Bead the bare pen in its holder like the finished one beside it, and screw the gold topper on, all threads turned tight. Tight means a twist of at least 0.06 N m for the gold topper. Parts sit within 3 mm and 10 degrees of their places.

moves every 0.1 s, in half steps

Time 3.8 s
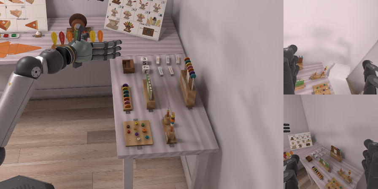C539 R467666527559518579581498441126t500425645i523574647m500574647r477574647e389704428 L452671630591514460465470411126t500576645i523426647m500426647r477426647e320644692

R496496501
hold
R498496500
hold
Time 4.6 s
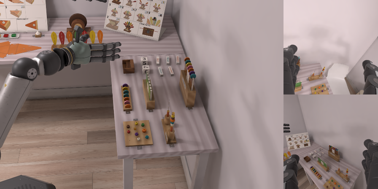C539 R467666521562518576578498437126t500425645i523574647m500574647r477574647e386704426 L456671625589513456461470413126t500576645i523426647m500426647r477426647e325644692

B514497456
B517497447
B520496439
B522496433
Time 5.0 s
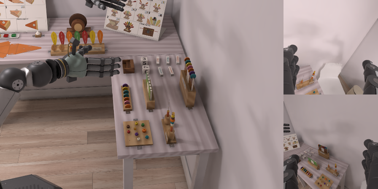C539 R469666500574518565567498425126t500425645i523574647m500574647r477574647e374704420 L476671604581513442448470420126t500576645i523426647m500426647r477426647e354644692

B524495426
B525495422
B525495422
B525495421
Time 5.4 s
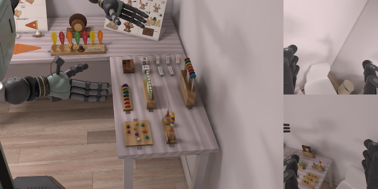C539 R465666469587518546547498412126t500425645i523574647m500574647r477574647e354704414 L495671569565513425430470435126t500576645i523426647m500426647r477426647e397644683

B524495424
B524495426
B522495432
B520496438
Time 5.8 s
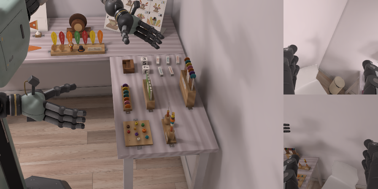C539 R454666442595518527527498404126t500425645i523574647m500574647r477574647e333705412 L505671533547513413418470451126t500576645i523426647m500426647r477426647e435644666

B517497446
B515497454
B512498464
B508499476
